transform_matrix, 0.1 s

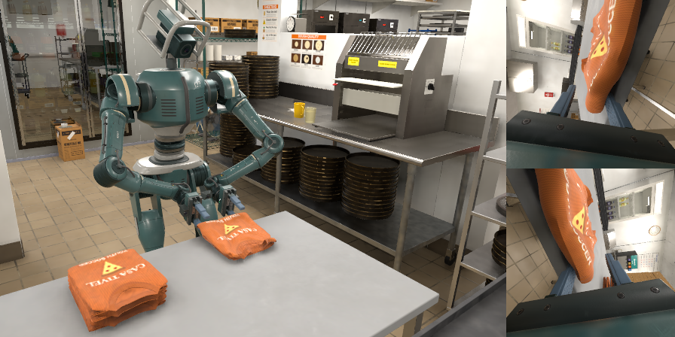R 423 -73 44, 98 0 -21, 21 0 98, 54. L 420 73 41, 98 0 -22, -22 0 -98, 54. Base. Camera 1555 -658 675, -78 54 -32, 56 83 2
right matrix: 0.003 0.209 0.978 0.423 1.000 0.001 -0.003 -0.073 -0.002 0.978 -0.209 0.044; gripper: 0.054
left matrix: -0.001 -0.216 0.976 0.420 -1.000 0.005 0.000 0.073 -0.005 -0.976 -0.216 0.041; gripper: 0.054
base: 0.000 0.000 0.000

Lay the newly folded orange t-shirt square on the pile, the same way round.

right matrix: 0.002 0.210 0.978 0.422 1.000 0.002 -0.003 -0.073 -0.003 0.978 -0.210 0.044; gripper: 0.047
left matrix: -0.001 -0.216 0.976 0.420 -1.000 0.005 0.000 0.073 -0.005 -0.976 -0.216 0.040; gripper: 0.046
